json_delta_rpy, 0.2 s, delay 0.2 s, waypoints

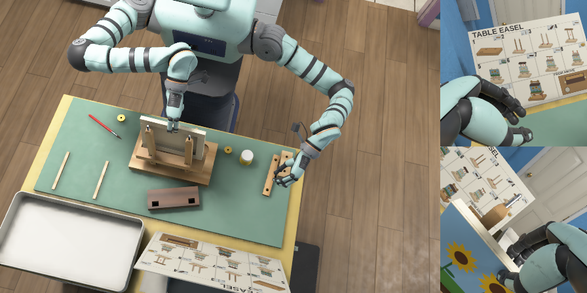R 497 8 264, 19 -3 -98, 98 5 19, 8, tips 15 31 103, 20 52 105, 5 52 105. L 546 348 183, 19 -59 -78, -98 -14 -13, 13, tips 13 -26 105, 20 -52 105, 6 -52 105. Base. Camera 999 161 1312, -41 -1 -91, -21 97 9

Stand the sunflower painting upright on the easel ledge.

{"right": {"position": {"x": -2.0, "y": -0.4, "z": -6.0}, "rotation": {"roll": -0.3, "pitch": -1.2, "yaw": 1.3}, "grip": 0.00, "thumb": {"thumb_x": 1.3, "thumb_y": 15.0, "thumb_z": -6.1}, "index": {"index_x": -1.3, "index_y": -8.8, "index_z": -2.9}, "middle": {"middle_x": -0.5, "middle_y": -7.5, "middle_z": -3.2}}, "left": {"position": {"x": -0.1, "y": 0.0, "z": 0.1}, "thumb": {"thumb_x": 0.0, "thumb_y": -0.6, "thumb_z": -0.9}, "index": {"index_x": -0.4, "index_y": 0.1, "index_z": -0.2}, "middle": {"middle_x": -0.1, "middle_y": -0.3, "middle_z": -0.3}}, "base": {"forward": 0.3, "left": -0.3, "turn_left": 0.0}}
